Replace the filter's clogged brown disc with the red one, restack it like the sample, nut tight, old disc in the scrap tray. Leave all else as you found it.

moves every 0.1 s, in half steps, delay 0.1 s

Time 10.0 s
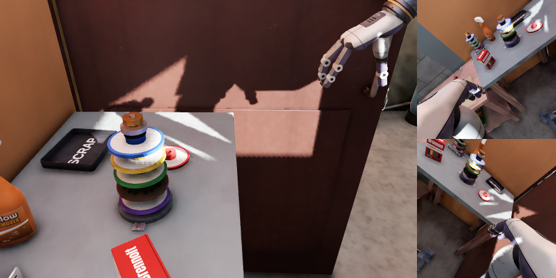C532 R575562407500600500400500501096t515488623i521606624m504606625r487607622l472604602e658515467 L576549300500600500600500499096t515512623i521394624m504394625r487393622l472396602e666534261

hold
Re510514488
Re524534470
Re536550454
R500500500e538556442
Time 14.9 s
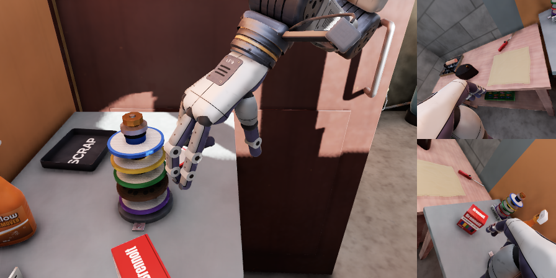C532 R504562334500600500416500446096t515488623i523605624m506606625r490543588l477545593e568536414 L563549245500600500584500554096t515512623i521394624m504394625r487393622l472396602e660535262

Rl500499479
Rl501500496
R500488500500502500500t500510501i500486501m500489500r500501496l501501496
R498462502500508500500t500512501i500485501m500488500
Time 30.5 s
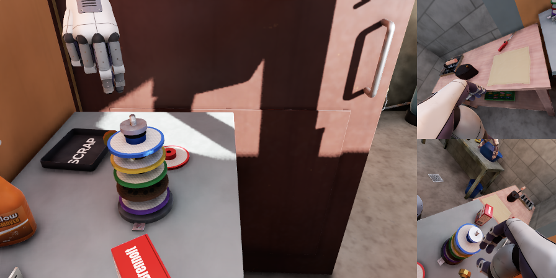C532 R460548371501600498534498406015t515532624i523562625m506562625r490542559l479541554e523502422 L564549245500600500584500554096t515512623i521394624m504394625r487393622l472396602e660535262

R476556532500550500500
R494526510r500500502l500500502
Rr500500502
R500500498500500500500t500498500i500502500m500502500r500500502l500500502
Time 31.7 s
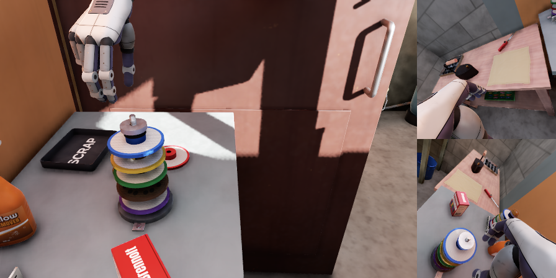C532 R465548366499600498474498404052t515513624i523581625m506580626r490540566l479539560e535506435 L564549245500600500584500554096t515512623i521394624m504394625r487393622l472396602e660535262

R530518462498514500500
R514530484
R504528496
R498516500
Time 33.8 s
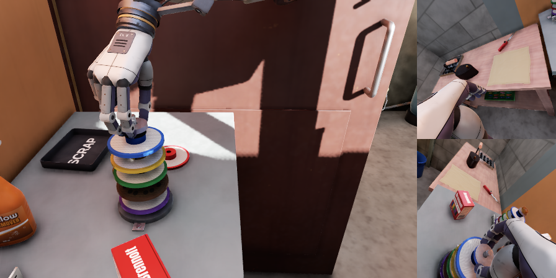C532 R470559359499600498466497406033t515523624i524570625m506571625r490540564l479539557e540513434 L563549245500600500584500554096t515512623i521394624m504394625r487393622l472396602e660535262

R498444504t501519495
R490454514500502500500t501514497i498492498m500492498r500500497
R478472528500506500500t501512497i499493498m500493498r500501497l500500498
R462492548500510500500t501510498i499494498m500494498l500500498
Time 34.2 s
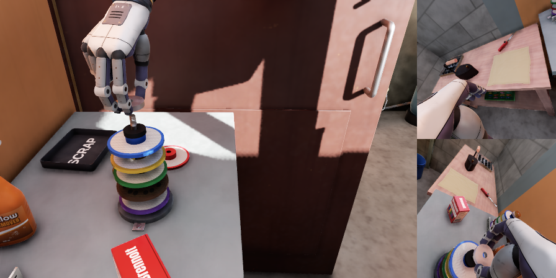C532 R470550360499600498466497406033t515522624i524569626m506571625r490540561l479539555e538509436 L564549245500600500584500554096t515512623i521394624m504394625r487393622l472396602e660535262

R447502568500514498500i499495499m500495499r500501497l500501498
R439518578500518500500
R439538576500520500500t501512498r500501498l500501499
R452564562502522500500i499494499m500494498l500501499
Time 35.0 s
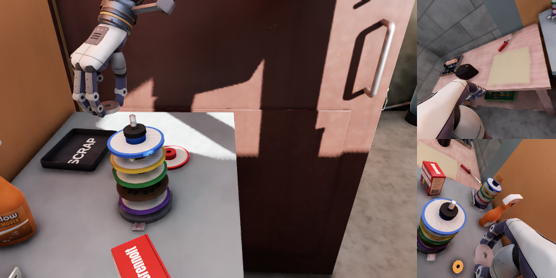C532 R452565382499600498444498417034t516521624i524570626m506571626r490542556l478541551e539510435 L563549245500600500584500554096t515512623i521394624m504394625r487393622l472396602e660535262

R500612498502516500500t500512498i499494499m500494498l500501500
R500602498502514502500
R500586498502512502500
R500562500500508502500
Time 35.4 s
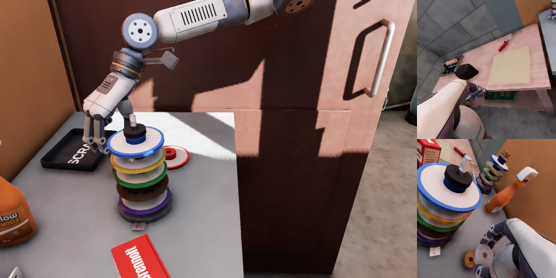C532 R452587382499600498435498424034t515521624i524569626m506570625r490543556l478542551e541518427 L563549245500600500584500554096t515512623i521394624m504394625r487393622l472396602e660535262

R500540500500502500500t501511498m500495499
R500520500t500506499i500497499m500497499
R502508500t500501500i500501500m500499500
Rt500498500i500502500m500502500
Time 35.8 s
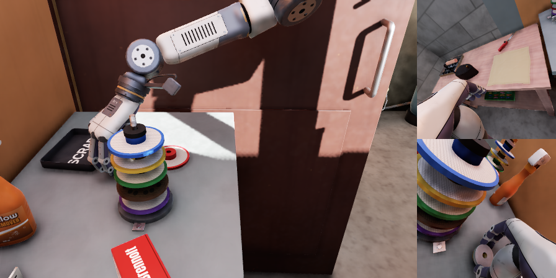C532 R452597382499600498433498426034t515521624i524569626m506571626r490543556l478542551e540521421 L563549245500600500584500554096t515512623i521394624m504394625r487393622l472396602e660535262

R500500500500502500500t500496500i500504500m500504500
Rt500491500i500512500m500510500r500499502l500499501
R500500500500502500500i500510500r500496503l501498505
Rt500496500r500499505l500499503
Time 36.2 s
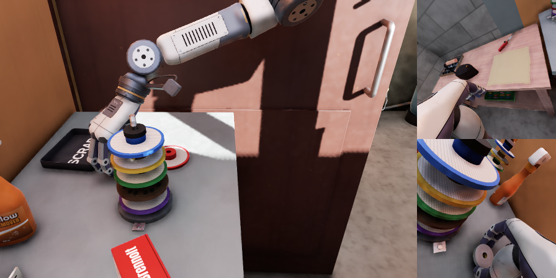C532 R452597382499600498432498426043t515517624i524574626m506575626r490543556l478542551e541521421 L564549245500600500584500554096t515512623i521394624m504394625r487393622l472396602e660535262

Ri499501500r500499503l501498506
R500500500r499501505
R500496500t500504500i500496500m500496500r500499506l501499505
R500476500500496500500t500510499i500496499m500496499r500499504l500500502
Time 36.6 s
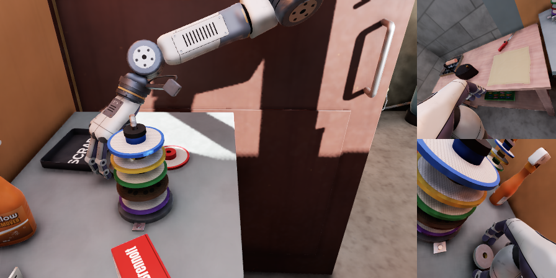C532 R452597382499600498432498427054t515512624i524581626m506581626r490541560l478540556e541521422 L564549245500600500584500554096t515512623i521394624m504394625r487393622l472396602e660535262

R500448500500492500500t500503500i500497500r500499503l500500501
R498418500500488500500t501511498i499494499m500494498r500500499l500500499
R500402500500486500500t500497500i500500501m500500501r500500501l501500500
R500392502500484500500i500501500m500501501
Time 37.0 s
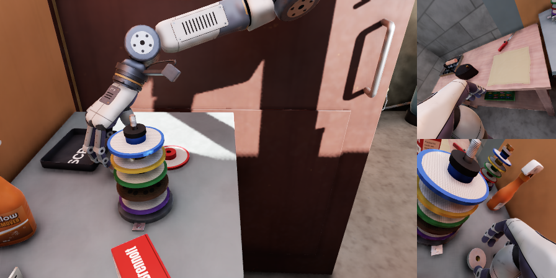C532 R452588382499600498436498424042t515519624i523576625m506577625r490540566l478539559e541518426 L563549245500600500584500554096t515512623i521394624m504394625r487393622l472396602e660535262

R502390500500484500500l500500501
R504392494498484500500
R510394486498482498500
R524406468500480498500
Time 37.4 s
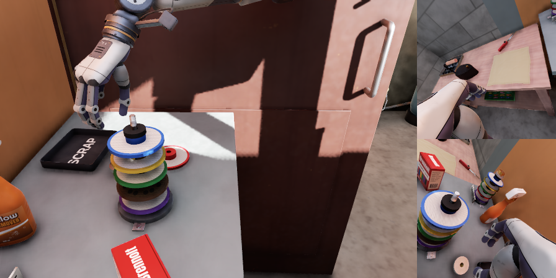C532 R452565382498600498444497417046t515516624i523577625m506577626r490540566l479539560e539511435 L563549245500600500584500554096t515512623i521394624m504394625r487393622l472396602e660535262

R538420448500478500500
R555448430500478500500
R561472422500480498500
R557490428500486498500
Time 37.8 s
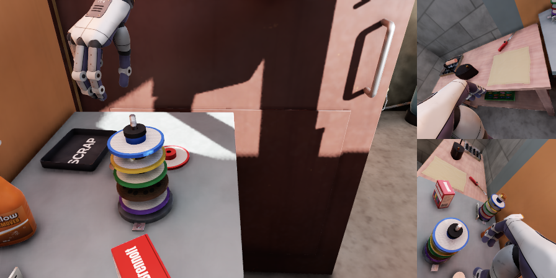C532 R459549373498600498457498410046t515516624i523577625m506577626r490540566l478539560e538506438 L563549245500600500584500554096t515512623i521394624m504394625r487393622l472396602e660535262

R546500438498488500500
R530518460498492500500
R518534476
R508550492
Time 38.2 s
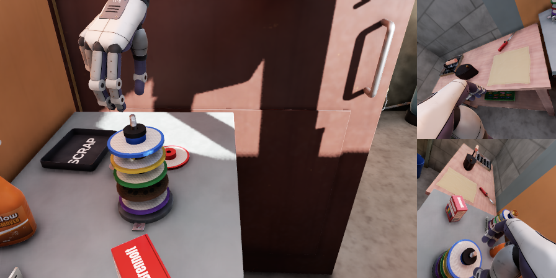C532 R469549360499600498465498406046t515516624i523577625m506577626r490540566l478539560e538509436 L564549245500600500584500554096t515512623i521394624m504394625r487393622l472396602e660535262

R502558498
R500548500
R500534500t500507500i500494500m500494500
R500516500t500505500i500498500m500498499
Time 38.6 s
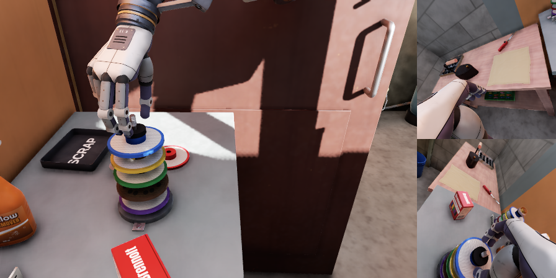C532 R470559359499600498466497406046t515516624i523577625m506577626r490540566l478539560e540513434 L563549245500600500584500554096t515512623i521394624m504394625r487393622l472396602e660535262

Rt501519497i499491499m500491498r500501498l501500498
Rt500504500i500495500m500495500r500501500l501500500
Rt500502501
Rt500503500i500498500m500498500r500500501
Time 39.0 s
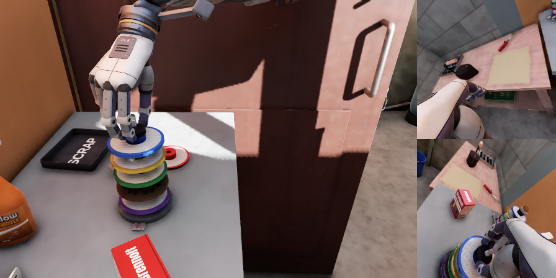C532 R470562359499600498466498406029t516527623i523571625m506571625r490541565l479539559e541513433 L563549245500600500584500554096t515512623i521394624m504394625r487393622l472396602e660535262

Rt502523493i499490497m499491496r500500498l500500498
Rt504538483i498482494m499484493r500500497
R500488500m499483493
R500466500t503535484i498482494m500481493r500500497l501500497
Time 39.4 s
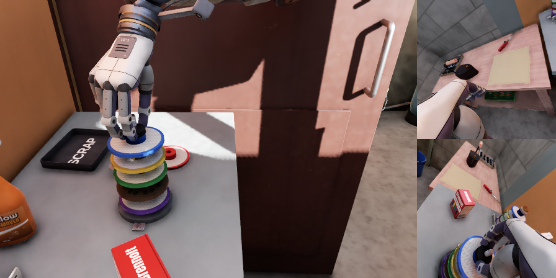C532 R470561359499600498466497406027t516527624i523568625m506570625r490541565l479539559e541513433 L564549245500600500584500554096t515512623i521394624m504394625r487393622l472396602e660535262

R498446500t503533486i498482495m500482493r500500497
R498440500t502531487i498483495
R494448508t501527489i498485496m500484494r500500497l500500498
R484464520500502500500t501523492i498488497m500487496l500500498
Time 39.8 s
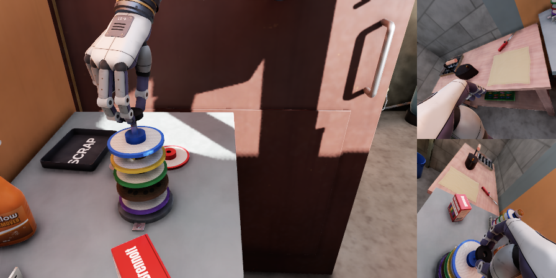C532 R470554359499600498466497406025t516529624i524568625m506570625r491540561l480539555e539510435 L564549245500600500584500554096t515512623i521394624m504394625r487393622l472396602e660535262

R470482540500508500500t500519494i499490498m500489497r499500497l500500498
R454494562500512498500t500517495i499491498m500490497r499501497l500501498
R443510576500516498500t500515496i499492498m500491497
R437528580500520500500t500514496i499494498m500492497
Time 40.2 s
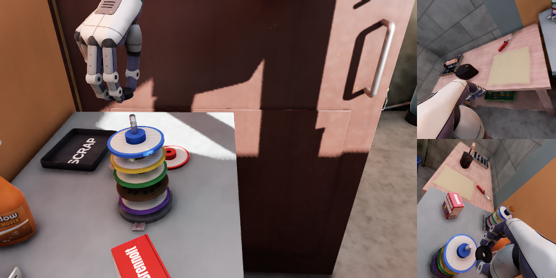C532 R464548367499600498461498408026t516528624i524568625m506570625r490540558l479540553e538507438 L564549245500600500584500554096t515512623i521394624m504394625r487393622l472396602e660535262

R445554572502522500500t501515496i499493498r500501499l500501499
R458578556502524500500t501519494i499492498m500490497
R476596534500522502500t502523492i498490497m499488496r500501499l500501499
R488608516500520502500t502525492i498489497m499487496r500502499
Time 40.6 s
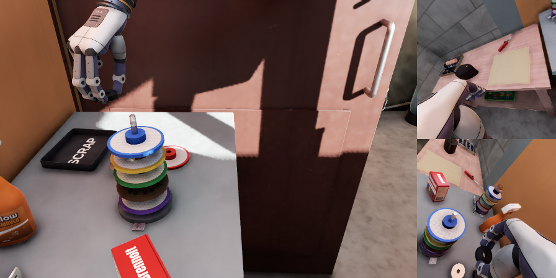C532 R453557381500600498448498415027t515527624i524568625m507570625r490542557l478541551e538508437 L563549245500600500584500554096t515512623i521394624m504394625r487393622l472396602e660535262

R496612504500518502500t502526491i498488497m499486495
R500614500502518500500t502526491i499487497
R502602498502516500500
R500588498502514502500t502524492i499488497
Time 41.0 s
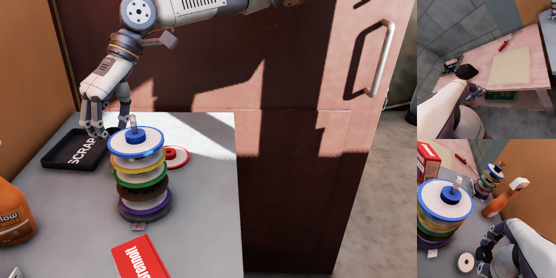C532 R452576383499600498438497421026t515528624i523568625m506570625r490543556l478542551e541516431 L564549245500600500584500554096t515512623i521394624m504394625r487393622l472396602e660535262

R500566500500508502500t502523492i498490497m500487495
R500544500500498502500t501521493i498491497m500488496
R500522500t501511497i499495499m500494498
R500508500500498500500t500501500i501500500m500500501
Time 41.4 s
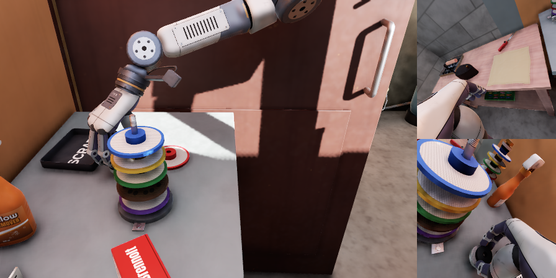C532 R452594383498600498433498426026t515528624i524567625m506570625r490543556l478542551e541520424 L563549245500600500584500554096t515512623i521394624m504394625r487393622l472396602e660535262

Rt500498500i501502500m500502500
R500498500500504500500t500496500i500504500m500504500
Rt500491500i500509500m500509499r500499502l500499501
R500498500500504500500t500489500i499508500m500509500r500496504l501497503
